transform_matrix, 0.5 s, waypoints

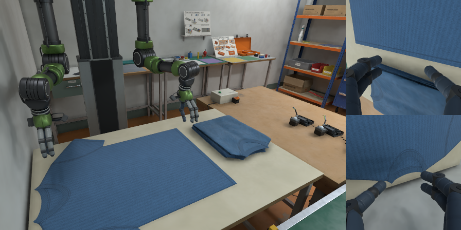R 458 -287 141, 45 0 -89, 89 9 45, 59, tips 0 -39 145, 12 38 146, -12 38 146. L 428 317 143, 42 1 -91, -91 -6 -42, 74, tips 0 46 146, 12 -45 147, -12 -45 147. Base. Camera 1237 -155 623, -81 39 -44, 42 91 2
right matrix: -0.075 0.888 0.454 0.458 0.996 0.085 -0.003 -0.287 -0.041 0.452 -0.891 0.141; gripper: 0.059; thumb: 0.000 -0.039 0.145; index: 0.012 0.038 0.146; middle: -0.012 0.038 0.146
left matrix: 0.057 -0.907 0.417 0.428 -0.998 -0.056 0.015 0.317 0.010 -0.417 -0.909 0.143; gripper: 0.074; thumb: 0.000 0.046 0.146; index: 0.012 -0.045 0.147; middle: -0.012 -0.045 0.147
base: 0.000 0.000 0.000

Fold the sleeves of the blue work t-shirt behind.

right matrix: -0.072 0.951 0.301 0.448 0.996 0.082 -0.020 -0.294 -0.044 0.299 -0.953 0.092; gripper: 0.060
left matrix: 0.065 -0.956 0.285 0.416 -0.998 -0.066 0.007 0.314 0.012 -0.285 -0.959 0.096; gripper: 0.041; thumb: 0.000 0.022 0.141; index: 0.012 -0.026 0.144; middle: -0.012 -0.026 0.144
